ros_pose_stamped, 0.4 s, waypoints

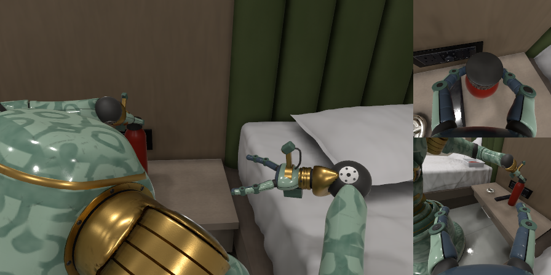R 394 -68 303, -30 94 -17, 94 32 15, 83, tips 0 -50 96, 0 49 97. L 528 402 214, 73 39 -55, 47 -88 0, 39, tips 0 28 96, 0 -22 96. Camera -63 -340 637, 70 55 -45, 63 -78 3
right_pose: {position: {x: 0.3936, y: -0.0676, z: 0.3030}, orientation: {x: -0.405, y: -0.649, z: -0.418, w: 0.490}}
right_gripper: {position: 0.0832}
right_thumb: {thumb_x: 0.0000, thumb_y: -0.0495, thumb_z: 0.0965}
right_index: {index_x: 0.0000, index_y: 0.0490, index_z: 0.0969}
left_pose: {position: {x: 0.5284, y: 0.4020, z: 0.2142}, orientation: {x: -0.854, y: -0.215, z: -0.459, w: 0.115}}
left_gripper: {position: 0.0391}
left_thumb: {thumb_x: 0.0000, thumb_y: 0.0276, thumb_z: 0.0964}
left_index: {index_x: 0.0000, index_y: -0.0224, index_z: 0.0965}

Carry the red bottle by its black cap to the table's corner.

right_pose: {position: {x: 0.3938, y: -0.0675, z: 0.3029}, orientation: {x: -0.405, y: -0.649, z: -0.419, w: 0.489}}
left_pose: {position: {x: 0.5287, y: 0.4023, z: 0.2196}, orientation: {x: -0.854, y: -0.215, z: -0.459, w: 0.115}}
left_gripper: {position: 0.0221}
left_thumb: {thumb_x: 0.0000, thumb_y: -0.0094, thumb_z: 0.0782}
left_index: {index_x: 0.0000, index_y: 0.0211, index_z: 0.0642}
